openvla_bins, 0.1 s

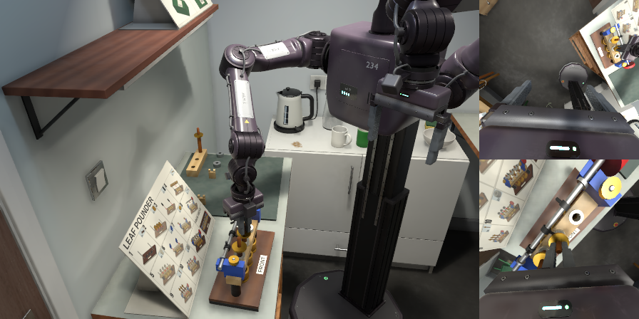R 14 208 1118, 4 85 52, 85 -30 43, 11. L 304 -28 705, 4 85 52, -63 -39 68, 110. Base. Camera 930, -4 -85 -52

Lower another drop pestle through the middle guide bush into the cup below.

128 128 128 128 128 128 53 128 128 128 128 128 128 255 128 128 128
